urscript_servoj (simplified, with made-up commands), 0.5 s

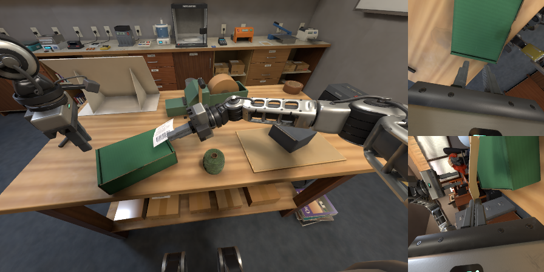R joints 77 32 -94 91 -23 41 2, 415 67 154, -22 94 -27, 6 -27 -96, 0. L joints 126 64 -123 113 -76 85 -18, 392 296 173, -1 1 -100, -89 -46 0, 30. Torso joints 396. Base. Head -5 46. Camera 121 -7 450, 69 -6 -72, -8 -100 0
right: servoj([1.3435, 0.5618, -1.6439, 1.5952, -0.4098, 0.7243, 0.0332])
right: rq_move(255)
left: servoj([2.1918, 1.1135, -2.1424, 1.9800, -1.3330, 1.4783, -0.3196])
left: rq_move(186)
set_torso([0.396])
set_base([0.000, 0.000, 0.0000])
set_head([-0.0812, 0.8004])

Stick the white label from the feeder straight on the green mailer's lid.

right: servoj([1.2590, 0.1932, -1.6076, 1.1396, -0.3989, 1.0353, -0.1031])
left: servoj([2.1293, 1.0202, -2.1282, 1.9227, -1.3277, 1.4152, -0.2943])
set_base([0.000, 0.000, 0.0004])
set_head([-0.0840, 0.8004])
